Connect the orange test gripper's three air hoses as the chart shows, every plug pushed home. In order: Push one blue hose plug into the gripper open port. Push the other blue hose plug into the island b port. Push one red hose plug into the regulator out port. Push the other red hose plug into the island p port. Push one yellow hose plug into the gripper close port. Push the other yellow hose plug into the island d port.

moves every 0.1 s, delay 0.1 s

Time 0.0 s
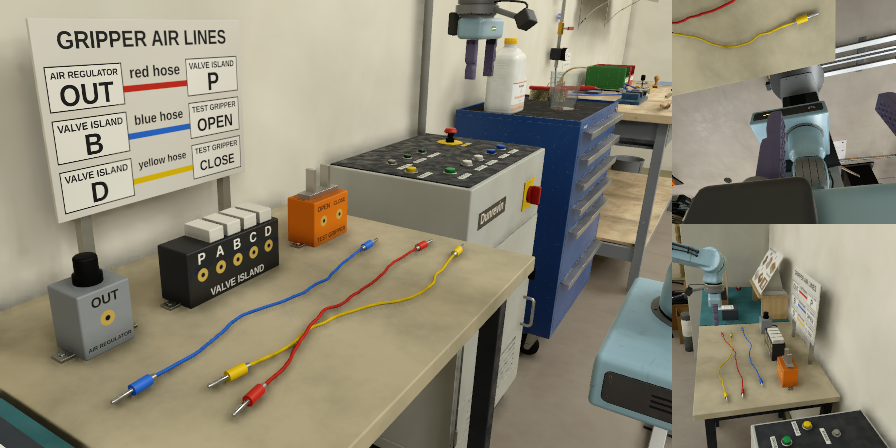C519 R559519506500600500556500583072e626459462

hold
B500505500
B500518500
B500533500
B500544500
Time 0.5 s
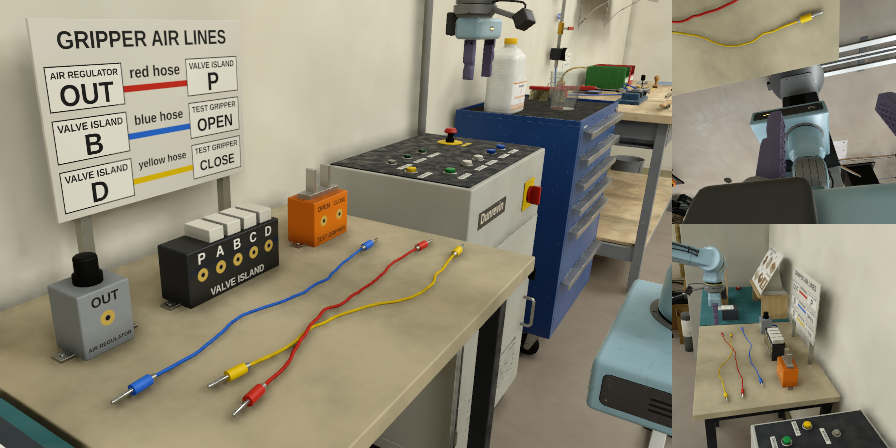C519 R556519502500600500556500583072e625459460

B500546500
B500539500
B500525500
B500510500
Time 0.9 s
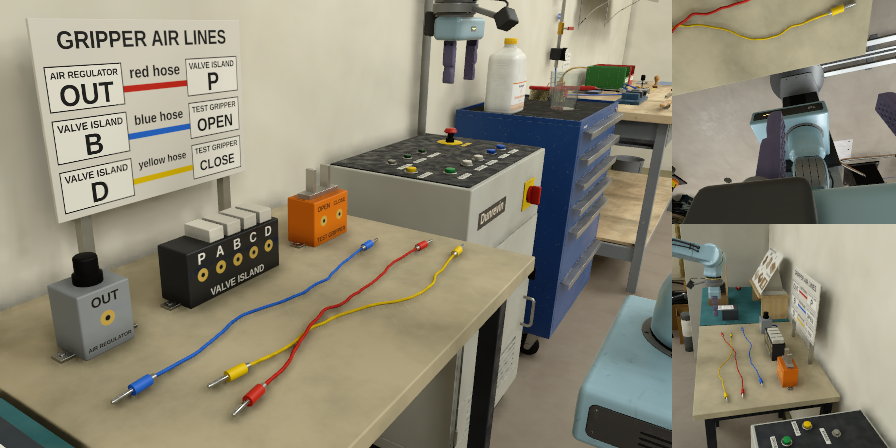C519 R546519486500600500556500583072e614459444

hold
hold
hold
hold
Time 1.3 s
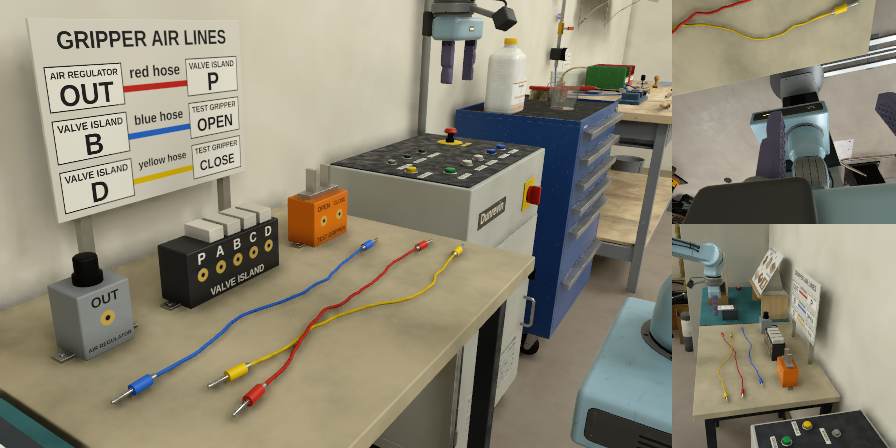C519 R546519486500600500556500583072e613459442

hold
R495505505501505501460
R490510511501511502460
R486516515502515502460
R484521517503516502468
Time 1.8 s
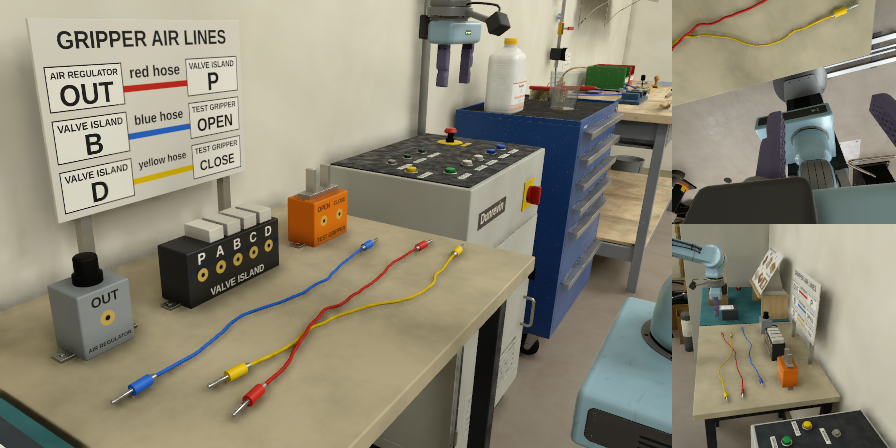C519 R543521488499600501562500578062e611459444

R483526517503517503500
R483529519503518503500
R483530519503518502500
R483530518503517502500
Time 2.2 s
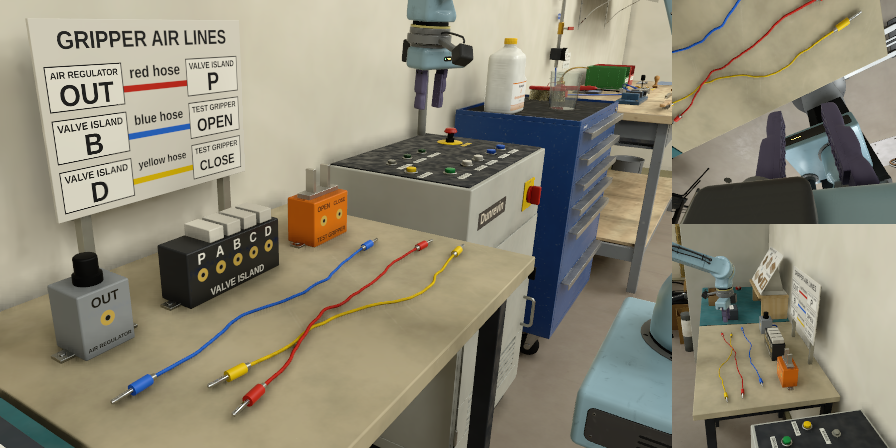C519 R536532496496600506580500560030e604462449

R484531518503517502500
R485532517504518502500
R485532517504518502500
R486532517504517501500
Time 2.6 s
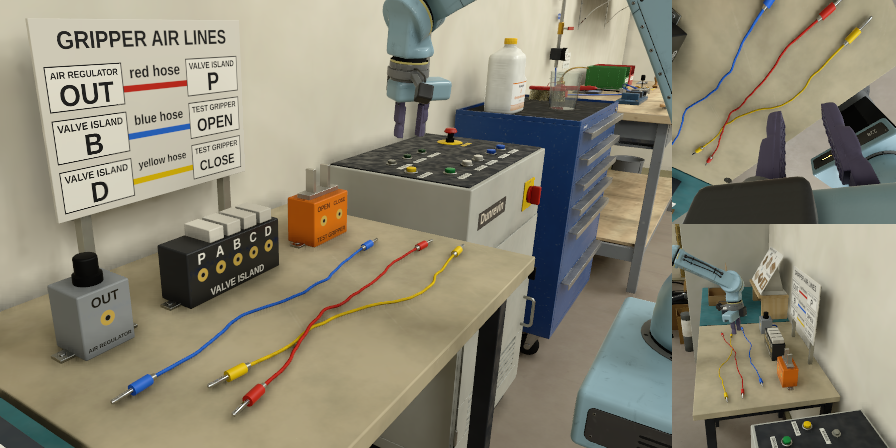C519 R529546504496599511593500537030e594467454

R487532517504517501500
R486533516504518501500
R487533516504518500500
R487534516503517500500
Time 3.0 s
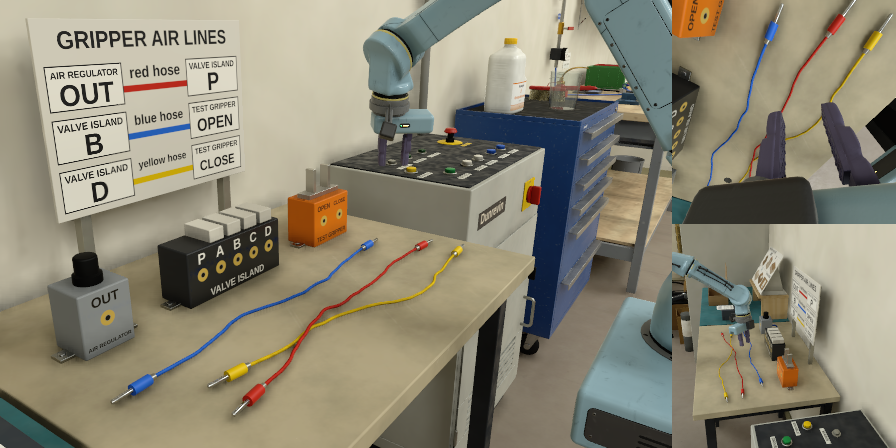C519 R523560511498598518599500511030e582474458

R488534515503517500500
R489534515504518500500
R490534514504518499500
R491534514504517499500
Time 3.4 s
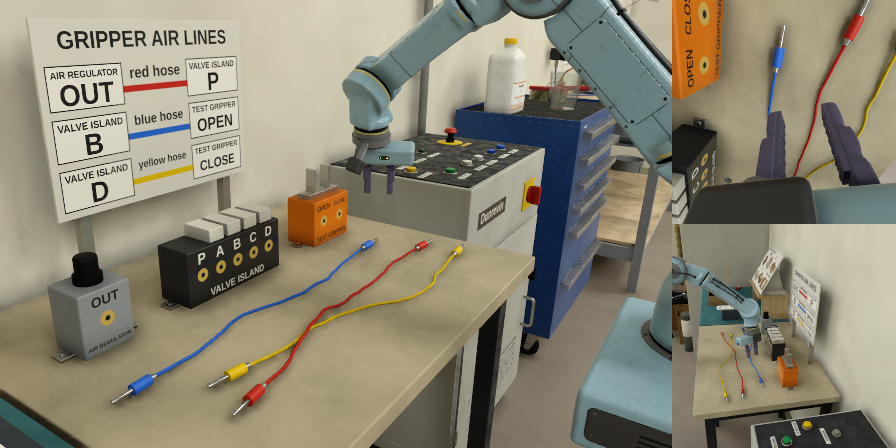C519 R517576518505597523598500481030e566487462

R493533513504517499500
R496529510504517499500
R498523507503515499500
R499517505502512499500
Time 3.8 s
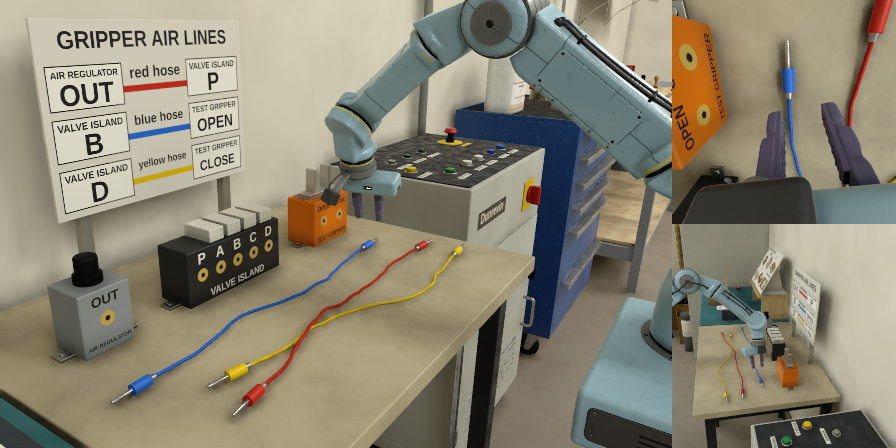C519 R514590523513596526590500456030e556498463

R500509503502507499500
R500503500501503500500
hold
hold
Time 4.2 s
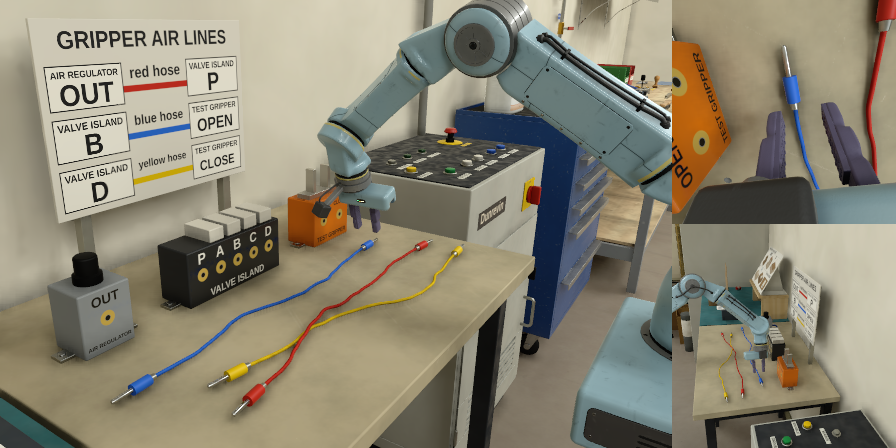C519 R514593524516595527585500448030e554501462

R501507503
R502513505
R503518507
R503519506
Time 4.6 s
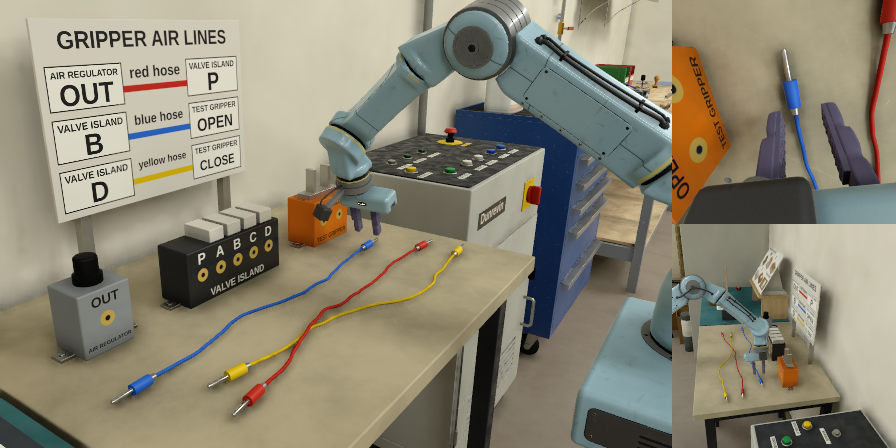C519 R514596525516595527585500448030e553502464

R502518504499500500500
R501515502
R500509500
R500505499
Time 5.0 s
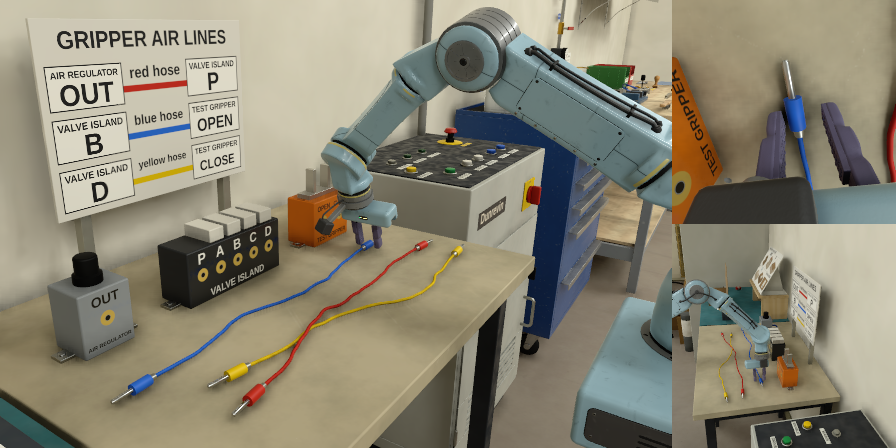C519 R515603527516595526586500448030e552507466

hold
R500501500
R500500500500500500470
hold
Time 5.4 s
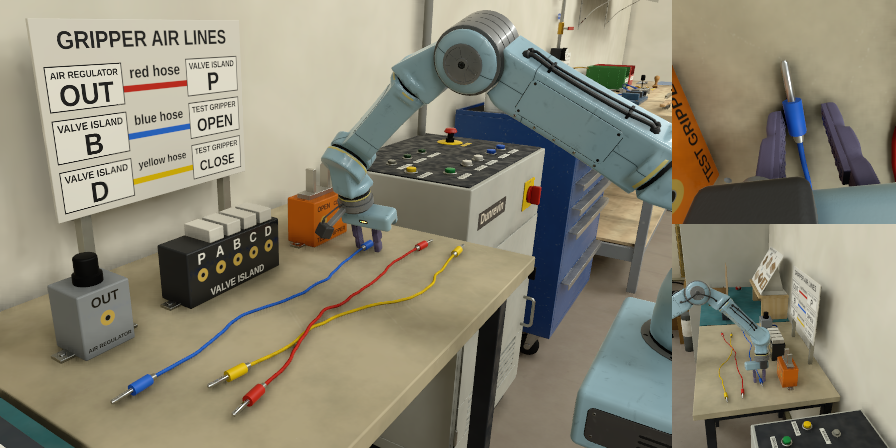C519 R515605527516595526586500448030e551507466

hold
hold
hold
hold
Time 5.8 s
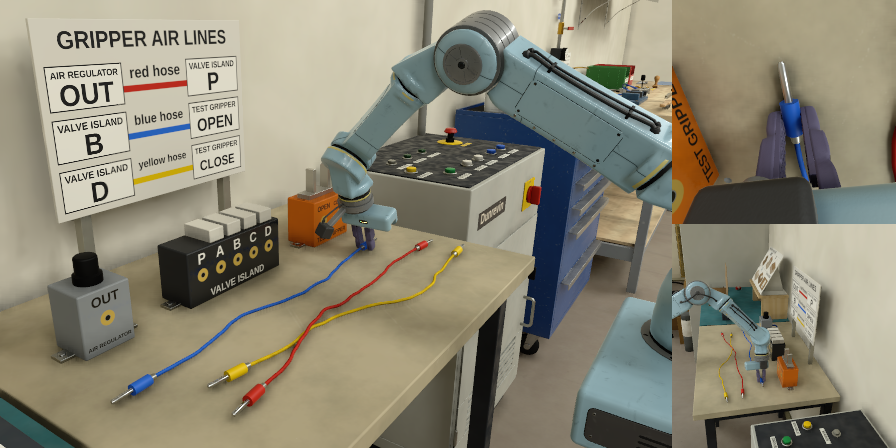C519 R515605527516595526586500448014e551508466

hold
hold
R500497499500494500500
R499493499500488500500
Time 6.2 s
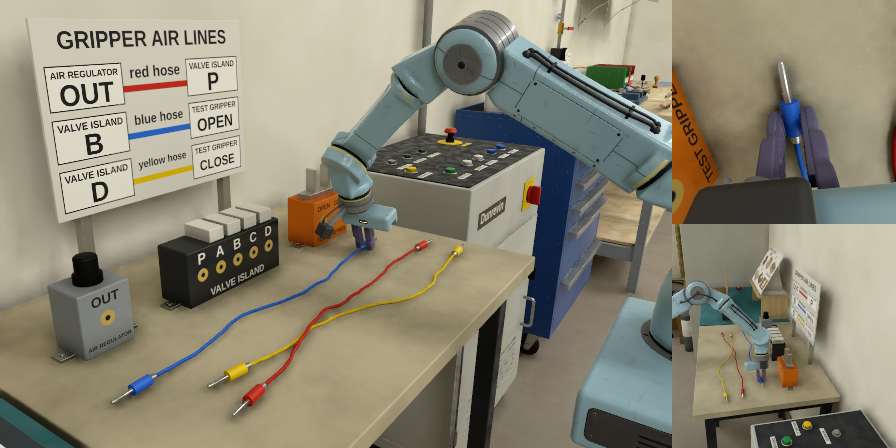C519 R515604527516595526586500449013e551507466

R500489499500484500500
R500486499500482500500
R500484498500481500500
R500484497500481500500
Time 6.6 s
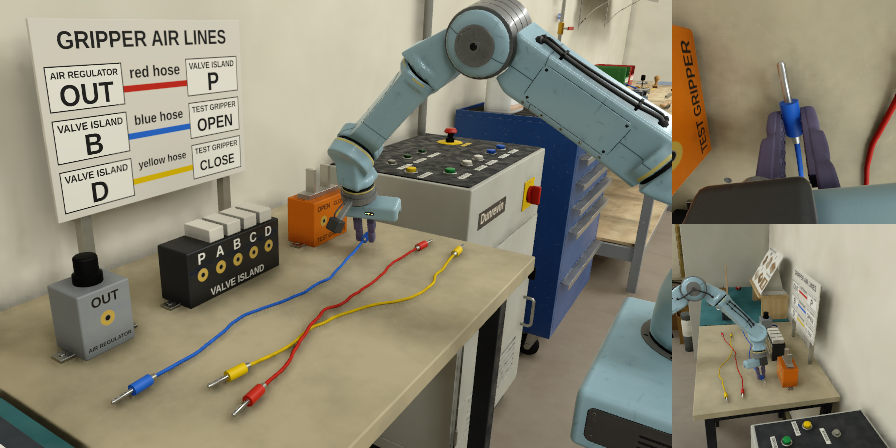C519 R515599526509595529596500472014e555502466

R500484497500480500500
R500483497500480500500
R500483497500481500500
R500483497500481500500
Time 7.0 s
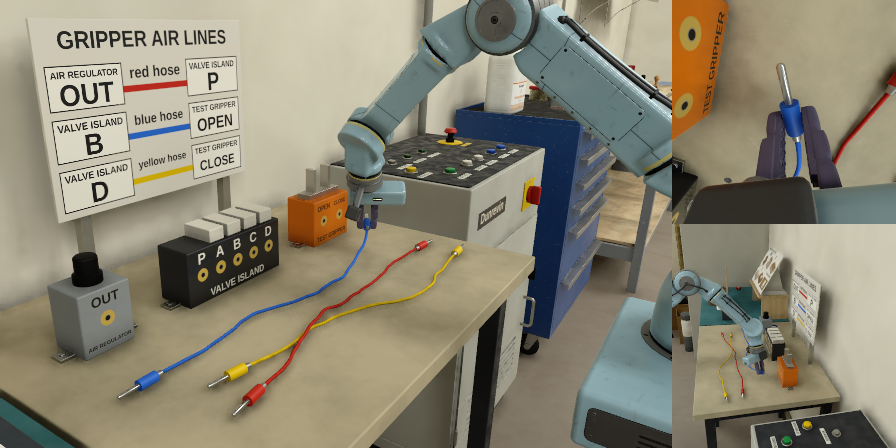C519 R515591525499595530600500505014e563493467

R500483497500481500500
R500484496500481500500
R499484496500481500500
R499484496500481500500
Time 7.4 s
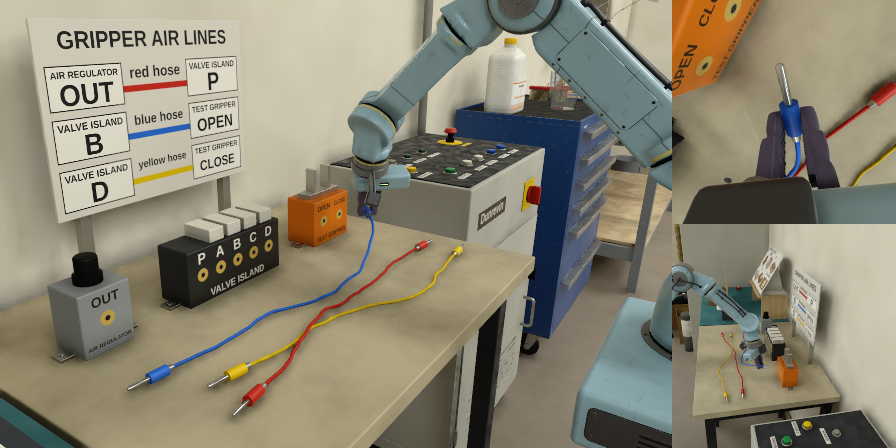C519 R515585524491595529595500530013e569488468

R499484496500481501500e521489509
R498484496500481501500e521490510
R496485497500481500500
R492487498500480500500
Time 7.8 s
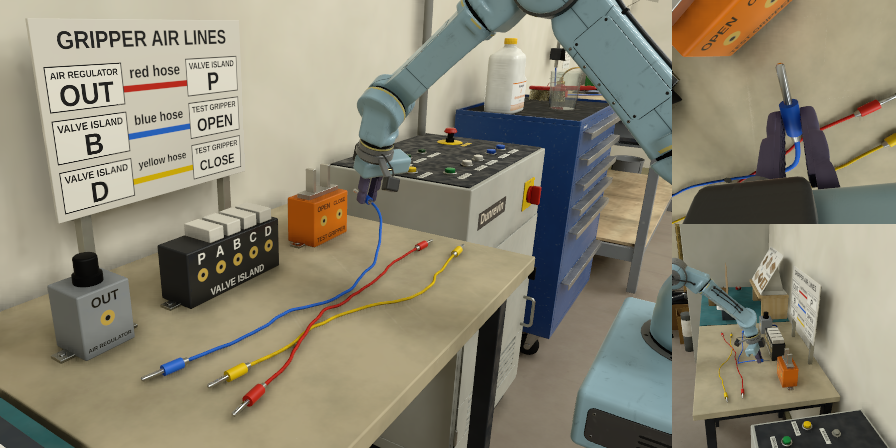C519 R514578522483595526583500556013e577483472

R490492501500481500500
R490497504500481500500
R492501504500483500500
R495501504500486501500
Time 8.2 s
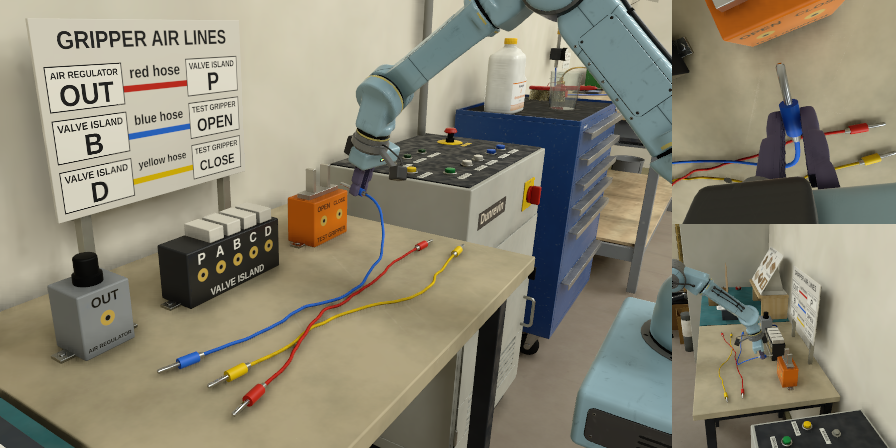C519 R510575522477595520563499577013e582483477

hold
R499501500500498500500
hold
R500500500
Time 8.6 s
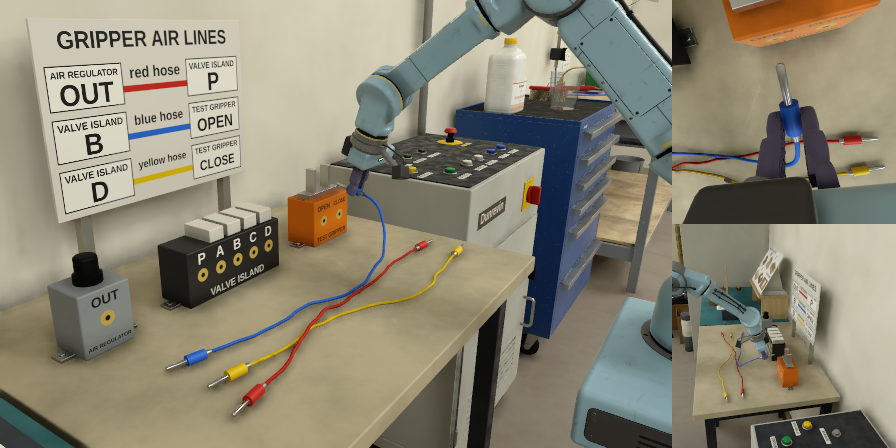C519 R509576523474595518556500583013e583485481

hold
hold
R499510499498500498500
R498520498497500496500
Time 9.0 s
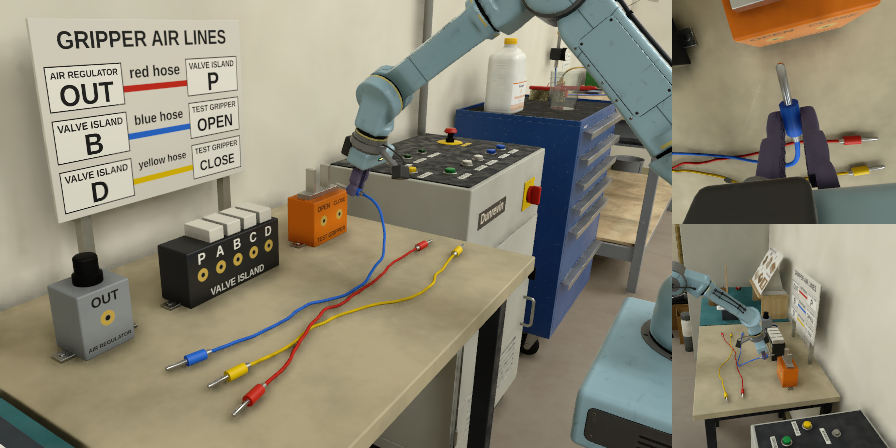C519 R509576523475595518556500583013e583485481

R496528498496500495500
R495530498496500494500
R495529500496500494500
R495524501497500495500
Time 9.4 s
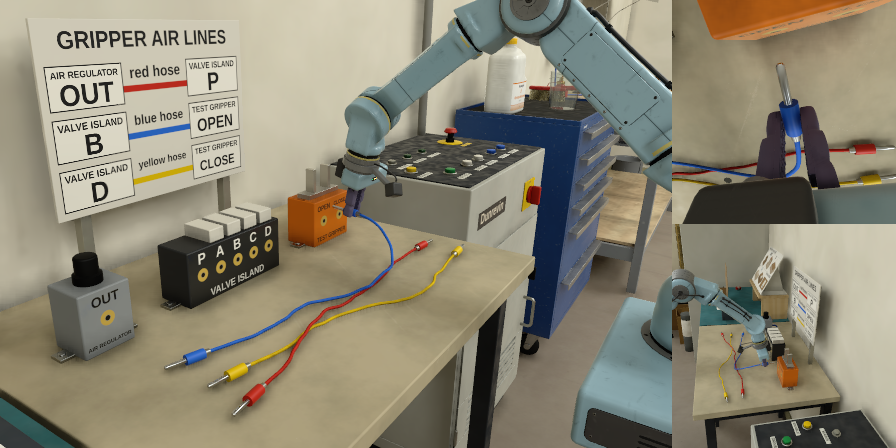C519 R507588522482598512556500583013e577492484

R495515503
R494509504
R494504504
R494501504500500500500
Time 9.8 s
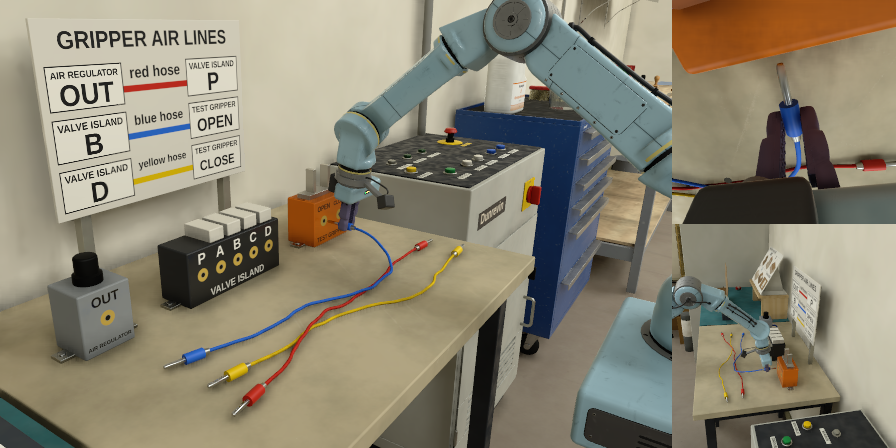C519 R505594524486598510556500583013e572498487

R494500504
R494500505
R496500503
R498499501
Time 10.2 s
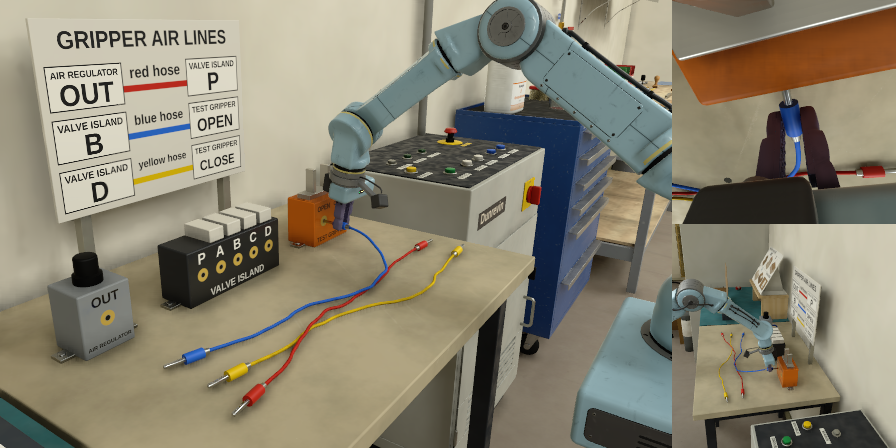C519 R503594525486599510556500583013e571501487

hold
hold
R499500501
R497500502
R495500503
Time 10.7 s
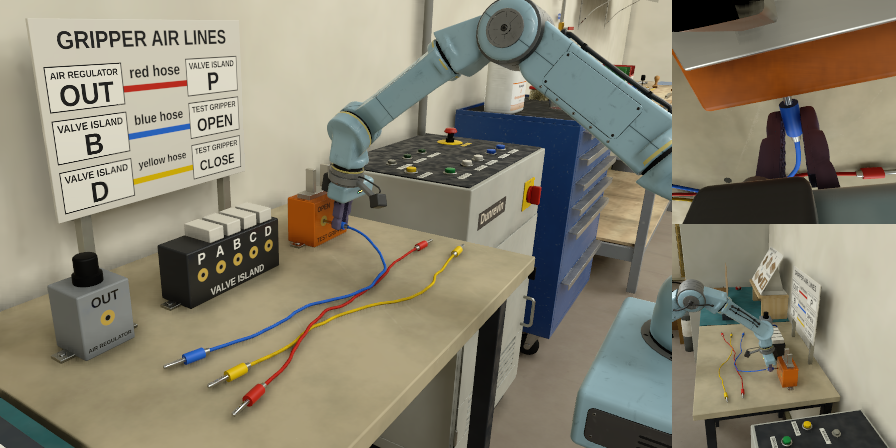C519 R502594526486598510556500583013e570502488

R494500504
R493499505
R492500506
R493500505
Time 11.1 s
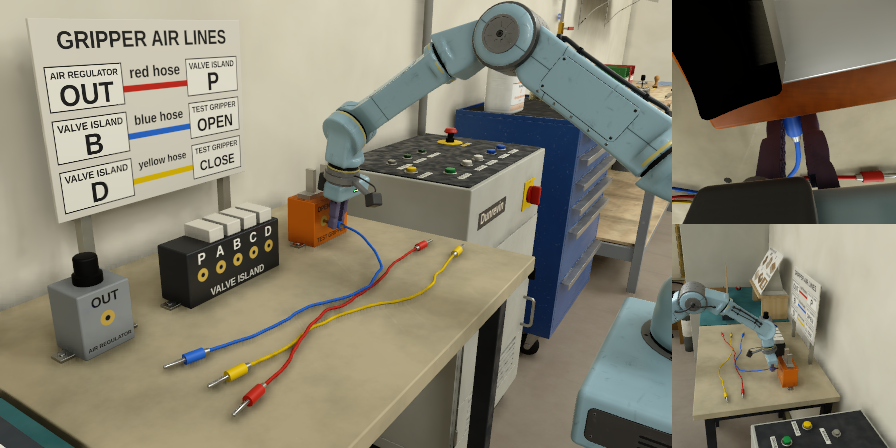C519 R500594527486599509556500583013e569504488

R492500505
R491500506
R490500507
R489500508
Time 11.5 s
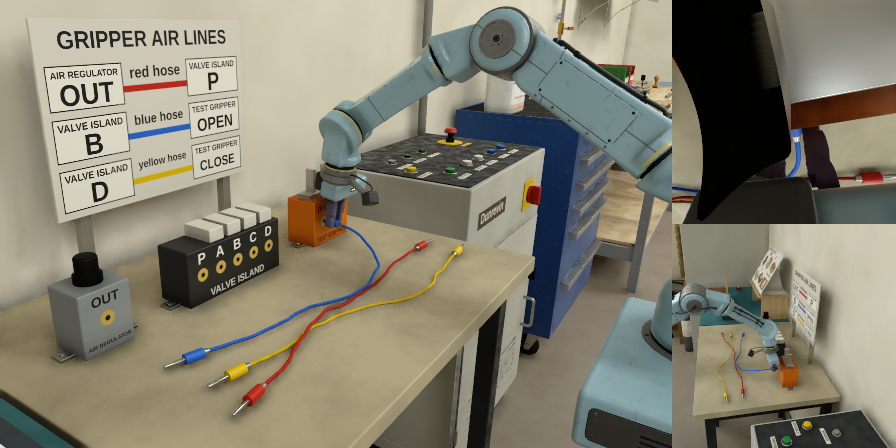C519 R499594528487599509556500583014e568506489

R491500507
R493500505
hold
hold
R498500502
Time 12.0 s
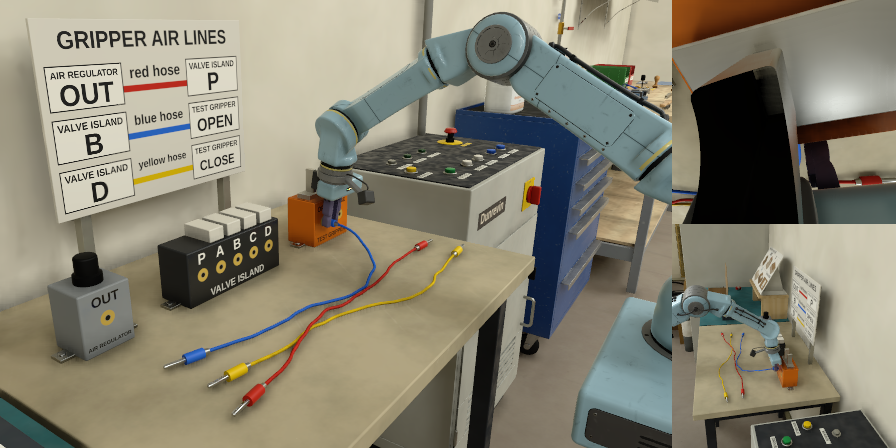C519 R497594529487599509556500583013e567508489

R500500500
R501500499
hold
hold
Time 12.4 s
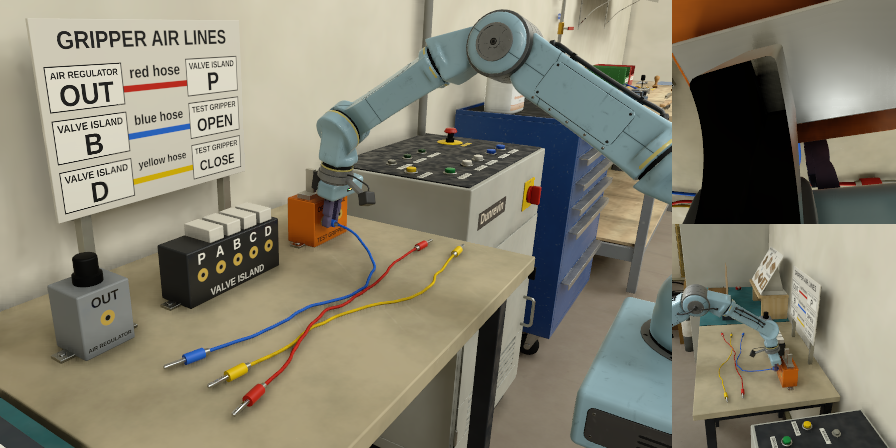C519 R497594529486599510556500583013e567506489

R501499499500500500511
hold
hold
hold
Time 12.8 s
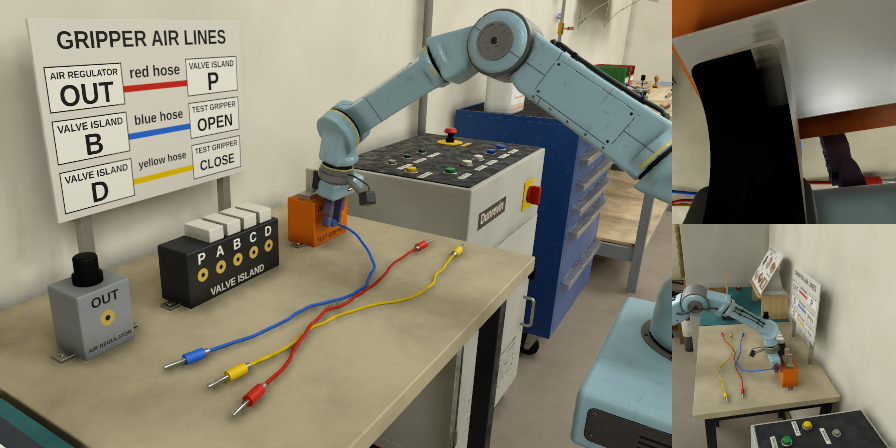C519 R497594529486599510556500583025e567506489

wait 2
R501492493500496500500
R501484485500491501500
R497480473501487502500
R492482464501485501506
